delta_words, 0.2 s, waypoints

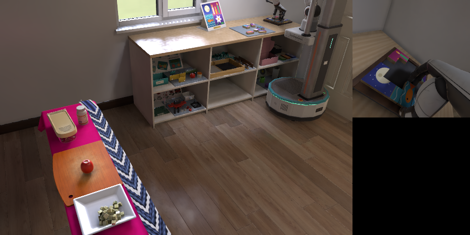R 1169 960 3555, 0 100 -1, 84 1 54, 79, tips 21 16 176, 34 116 178, 9 116 178, -14 60 80, -31 59 72. Base. Camera 1005, 0 54 84, 100 -1 0

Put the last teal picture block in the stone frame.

R left 1 up 1 open 8t500495500i500505500m500505500r500500502l500499502 B500500500
